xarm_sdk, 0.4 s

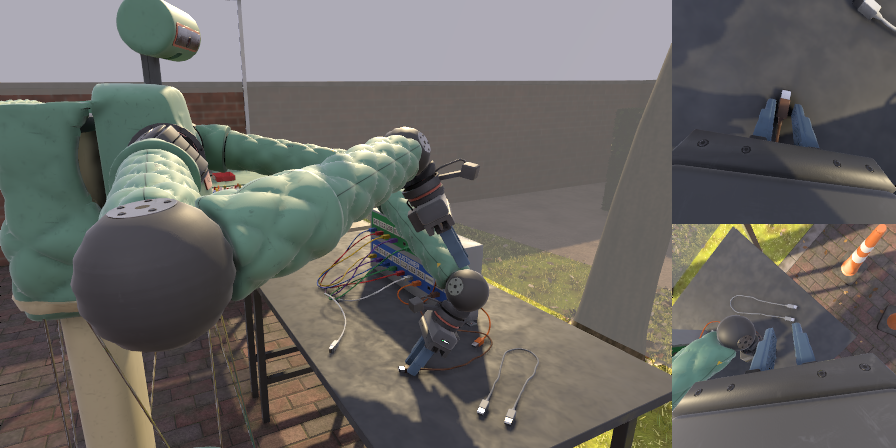R 570 -503 315, 44 -23 -87, -47 -88 0, 24. L 552 -370 17, -49 16 -85, 31 95 0, 24. Base. Camera 151 -1140 590, 28 92 -28, 96 -29 -2
right.set_servo_cartesian([569.8, -502.6, 315.2, -179.8, -30.0, -27.9])
right.set_gripper_position(184)
left.set_servo_cartesian([552.2, -369.8, 16.8, -180.0, -31.3, 161.8])
left.set_gripper_position(184)
base.move(0.0, 0.0, 0.0)

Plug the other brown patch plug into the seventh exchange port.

right.set_servo_cartesian([569.9, -502.8, 315.0, -179.8, -30.0, -27.9])
left.set_servo_cartesian([552.3, -370.0, 16.7, -180.0, -31.4, 161.8])
left.set_gripper_position(0)
